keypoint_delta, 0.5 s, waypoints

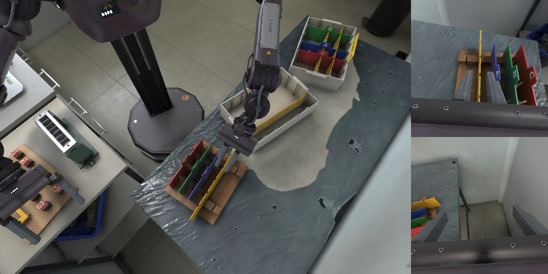R -370 536 47, 55 63 -55, -71 1 -70, 110. L 17 680 213, -45 63 -64, -81 0 58, 22. Base. Camera 825, -5 91 41, 100 5 0

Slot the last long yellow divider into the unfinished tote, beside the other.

R500500500499500500499500500 L468519465504499493505498496 B500500500
